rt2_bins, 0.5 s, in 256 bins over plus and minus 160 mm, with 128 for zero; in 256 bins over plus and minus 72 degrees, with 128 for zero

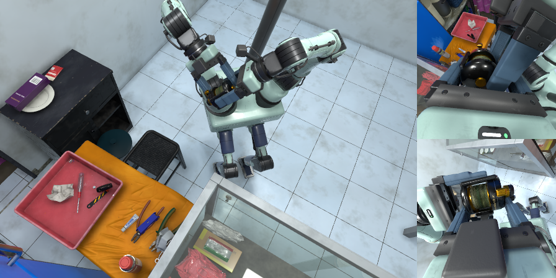R 134 -217 503, 64 47 -61, -14 -71 -69, 80. L 151 -219 503, -15 -69 -70, -86 44 -25, 88. Camera 632 -415 1158, -45 15 -88, 24 97 4

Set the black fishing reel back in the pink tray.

0 128 128 128 128 128 128 64 129 133 134 128 128 128 15
